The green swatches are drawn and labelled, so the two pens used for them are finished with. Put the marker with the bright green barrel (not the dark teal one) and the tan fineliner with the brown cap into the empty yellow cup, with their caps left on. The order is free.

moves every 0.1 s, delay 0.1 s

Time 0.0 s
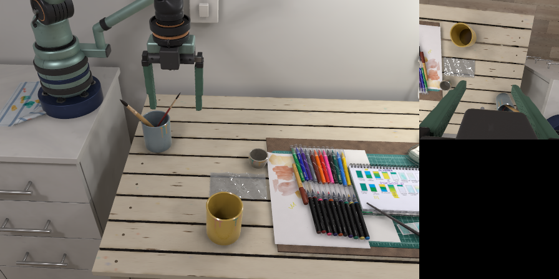C541 R483605399499600500400499505080

hold
R506503500499496499500
R516508500498490498500
R530515501497482497500
R543523502495474495500
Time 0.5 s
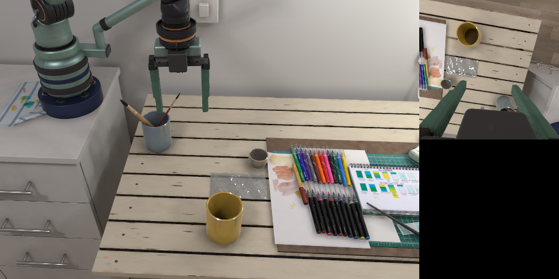C541 R487607399502600499400501495080

R553530502492469493500
R556533502491468493500
R554535500491470493500
R549538496491473493500
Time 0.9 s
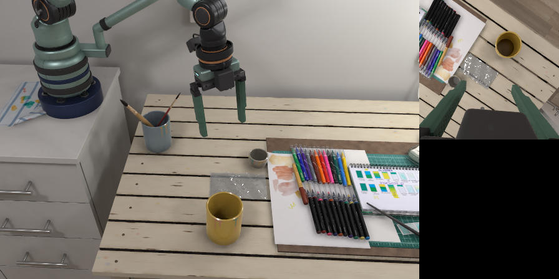C541 R510621399513599492413507451080

R545545492490476493500
R545554489489478493500
R544558487489480493500
R542560487489482493500
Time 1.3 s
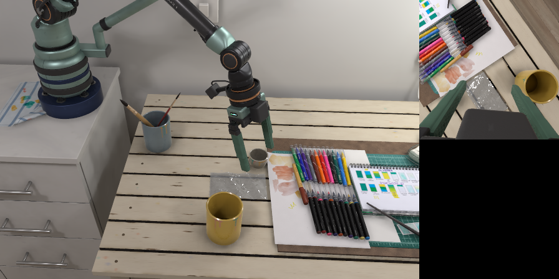C541 R529642396526595485436505423080

R534551489490485494500
R524536492493490495500
R515521495495494497500
R506508498
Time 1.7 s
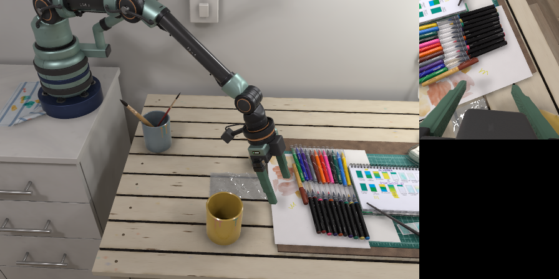C541 R542661392536591480453499412080

R501501499
hold
hold
R500502499500500500500
R501506499
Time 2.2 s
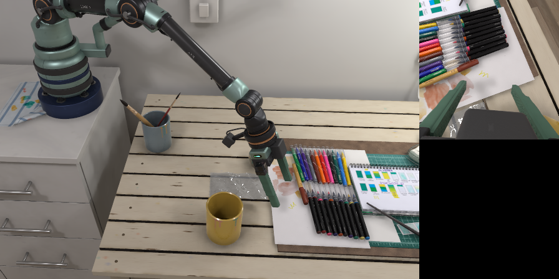C541 R543662391537591479454498411080

R502512499500498501500
R503516499
R503516499499498501500
R502514499
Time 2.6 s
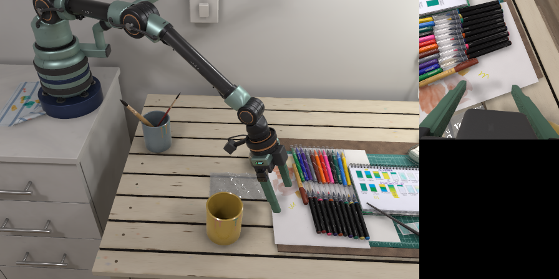C541 R544668391536591480456498410080

R501511499
R501510499
R501509499
R501506500
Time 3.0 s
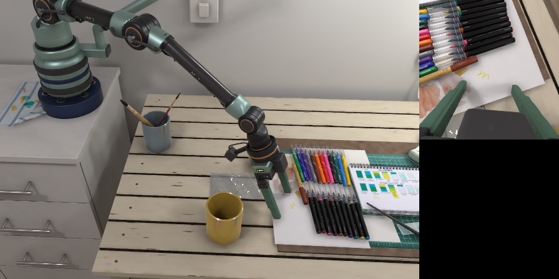C541 R544672391536591480457497410080

R500505500
R499505500
hold
hold
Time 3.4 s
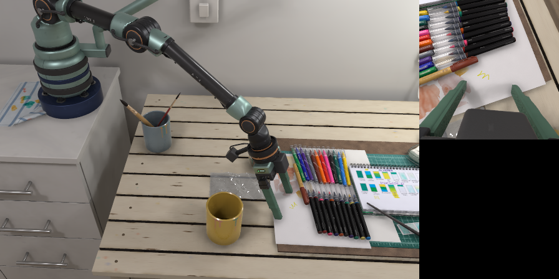C541 R545673391536591480457497410080

hold
R496505483498502497500
R493504467496505494500
R490504458495506493500
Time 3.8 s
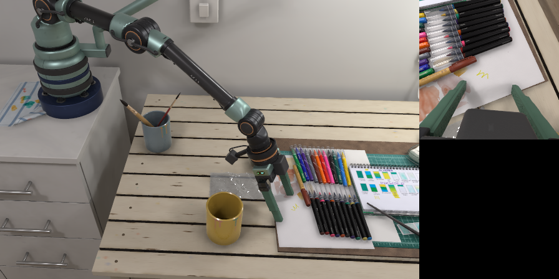C541 R545672387539589477455497411080

R489504458495506493500
R490504470496504496500
hold
hold
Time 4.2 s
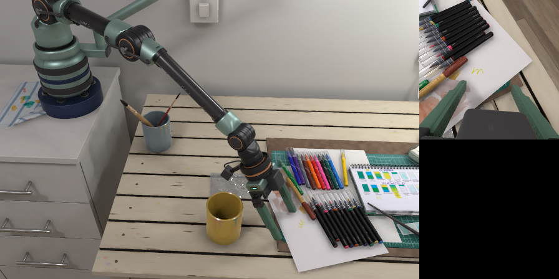C541 R544672376545584470449497414080

hold
hold
hold
R494505495500500501500
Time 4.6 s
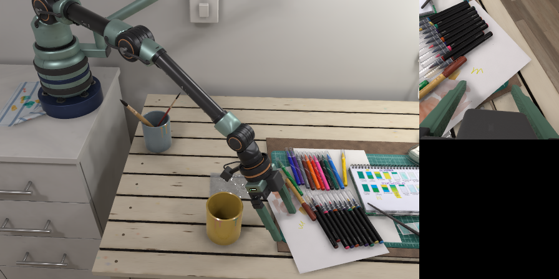C541 R543672375545584470448497414080

hold
hold
hold
hold
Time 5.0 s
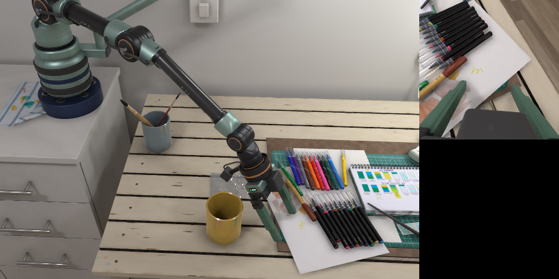C541 R543672375545584470448497414080

hold
R492505496500499503470
R488505496500497505500
R485505497500496507500
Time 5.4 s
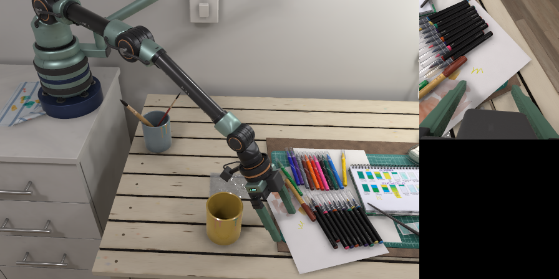C541 R543672375544585470449496414080

R483505498500495508500
R484505498500495507500
R486505498500496506500
hold
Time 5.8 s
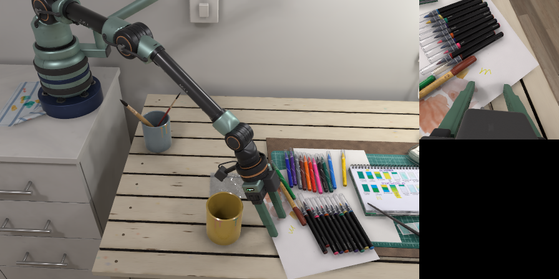C541 R539672375539588473455492411051

R492506498501499503500
hold
R494506499
hold
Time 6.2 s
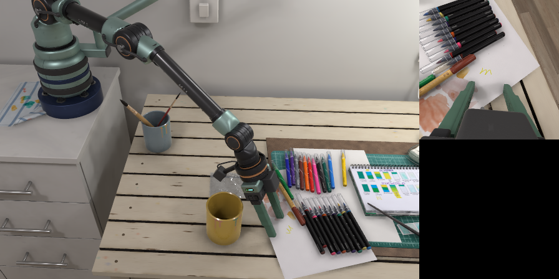C541 R538672375538589473456492410050

hold
R496499499
R498493501500499501530
R503487502
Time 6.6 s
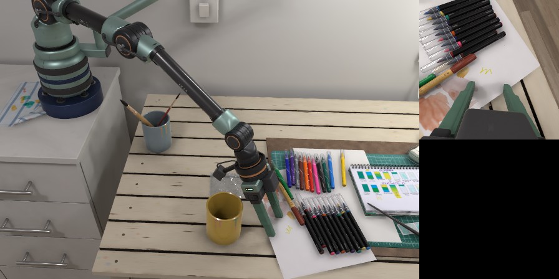C541 R538672375537589474457492410050

R508485506500499499500
R513486513500500498500
R517487519501501496500
R516490519501501496500
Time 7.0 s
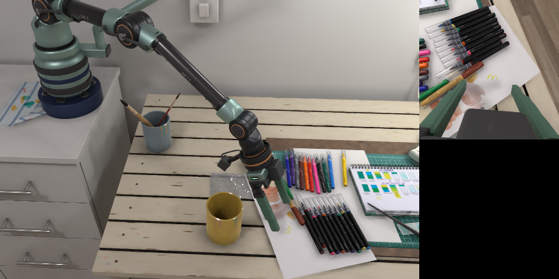C541 R542666379540588474457493410080

R512493515501501497500
R507496509501501498500
R502499504
hold
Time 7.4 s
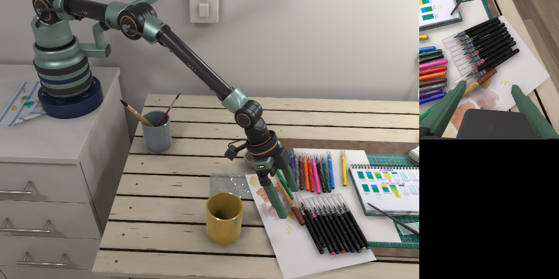C541 R546663384543587475455496411080

hold
R501502499499499499500
R502505498
R502508497
